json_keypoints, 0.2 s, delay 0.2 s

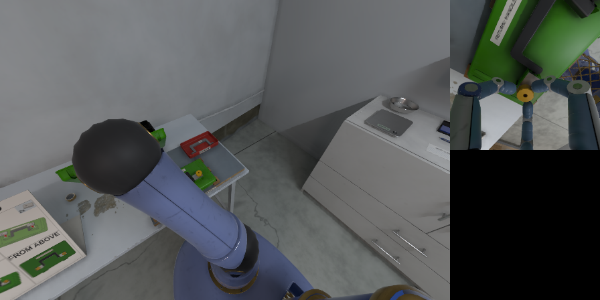R 428 44 82, 1 0 -100, -100 6 -1, 32, tips 0 -24 132, 22 7 132, -18 16 132. Base. Camera -2 96 724, 49 -47 -73, -69 -72 0
{"arm": {"points": [427.6, 43.0, 201.6, 454.3, 42.1, 81.8, 402.6, 45.1, 81.4], "thumb": [0.0, -24.2, 131.8], "index": [22.0, 7.3, 131.8], "middle": [-18.1, 16.2, 132.2]}, "base": [0.0, 0.0, 0.000]}

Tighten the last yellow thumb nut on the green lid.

{"arm": {"points": [424.6, 44.2, 260.9, 466.2, 62.5, 141.3, 385.3, 25.6, 140.6], "thumb": [0.0, -42.3, 145.0], "index": [37.4, 21.2, 145.2], "middle": [-37.1, 22.3, 145.5]}}
